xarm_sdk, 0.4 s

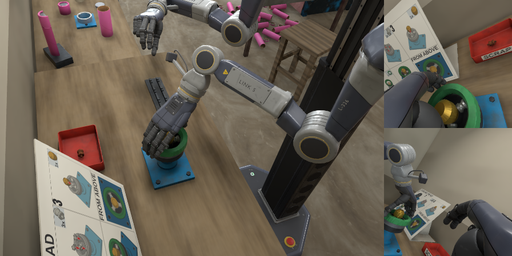R 397 -293 207, 30 69 -65, 42 52 74, 54, tips 15 12 125, 24 81 125, 6 82 125, -10 40 66, -22 39 59. L 430 -10 123, 0 -1 -100, -92 -40 0, 96, tips 15 18 119, 21 -112 121, 4 -113 122, -12 -113 118, -28 -110 98. Base. Camera 578 496 761, -26 -61 -75, -94 33 6
right.set_servo_cartesian([396.9, -293.1, 206.7, 131.3, -7.9, 149.6])
right.set_gripper_position(482)
right.move_thumb(14.7, 12.1, 124.5)
right.move_index(23.8, 81.3, 125.5)
right.move_middle(6.3, 81.8, 124.9)
right.move_ring(-9.9, 39.9, 65.9)
right.move_little(-21.8, 38.6, 59.2)
left.set_servo_cartesian([430.0, -10.0, 123.0, 179.8, -0.8, -66.7])
left.set_gripper_position(850)
left.move_thumb(15.2, 17.9, 119.2)
left.move_index(21.3, -111.9, 120.5)
left.move_middle(4.5, -112.6, 121.9)
left.move_ring(-12.4, -113.2, 118.2)
left.move_little(-28.2, -110.1, 98.1)
base.move(0.0, 0.0, 0.0)

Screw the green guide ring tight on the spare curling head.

right.set_servo_cartesian([397.0, -293.4, 206.5, 131.3, -7.9, 149.7])
right.set_gripper_position(483)
right.move_thumb(14.4, 11.4, 124.9)
right.move_index(23.8, 81.5, 125.5)
right.move_ring(-9.9, 40.0, 66.1)
right.move_little(-21.6, 38.6, 59.2)
left.set_servo_cartesian([432.7, -8.1, 123.3, 179.9, -0.1, -18.4])
left.move_thumb(15.1, 18.0, 119.1)
left.move_index(20.7, -112.8, 120.5)
left.move_ring(-12.4, -112.7, 117.9)
base.move(0.1, 0.0, 0.0)
